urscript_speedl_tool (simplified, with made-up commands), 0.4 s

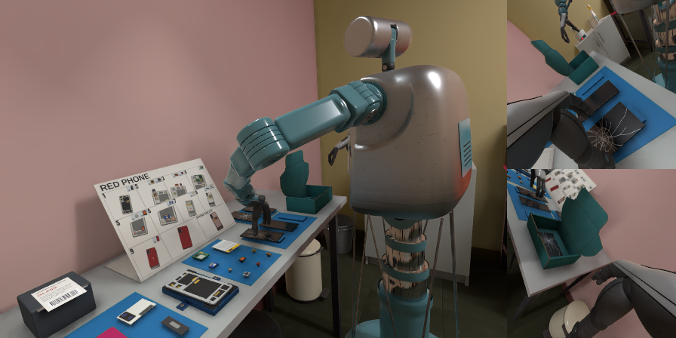R 439 280 1371, 0 100 0, -99 0 15, 96, tips 15 -12 123, 21 106 124, 4 106 125. L -8 391 906, 1 100 1, -47 1 -88, 79, tips 15 0 125, 21 -94 125, 4 -93 125. Base. Camera 433, -2 19 98, 100 9 0

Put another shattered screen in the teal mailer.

right: speedl(in_tool([0.000, 0.000, 0.000, 0.00, 0.00, 0.00]), a=5)
right: rq_move(0)
right: set_thumb([0.000, 0.000, 0.000])
right: set_index([0.000, 0.000, 0.000])
right: set_middle([0.000, 0.000, 0.000])
left: speedl(in_tool([-0.001, 0.000, 0.058, 0.00, 0.00, 0.00]), a=5)
left: rq_move(44)
left: set_thumb([0.000, 0.000, 0.000])
left: set_index([0.000, 0.000, 0.000])
left: set_middle([0.000, 0.000, 0.000])
set_base([0.000, 0.000, 0.000])
